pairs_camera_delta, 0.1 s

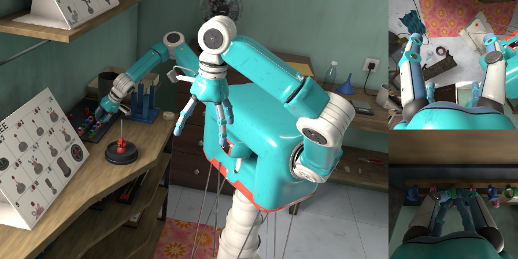R -412 -47 1644, -58 66 48, -69 -8 -72, 4, tips 0 -9 124, 10 0 124, 0 9 124, -9 0 124. L 26 -9 869, -10 86 50, -51 -47 72, 126, tips 0 73 123, 73 0 123, 0 -73 123, -73 0 123. Base. Camera 1679, 10 -86 -49

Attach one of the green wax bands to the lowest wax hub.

R: position x=+0 y=+0 z=+0 grip=-4 thumb thumb_x=+0 thumb_y=+4 thumb_z=-3 index index_x=-11 index_y=+0 index_z=-5 middle middle_x=+0 middle_y=-11 middle_z=-5 ring ring_x=+10 ring_y=+0 ring_z=-4 | L: position x=+0 y=+0 z=+0
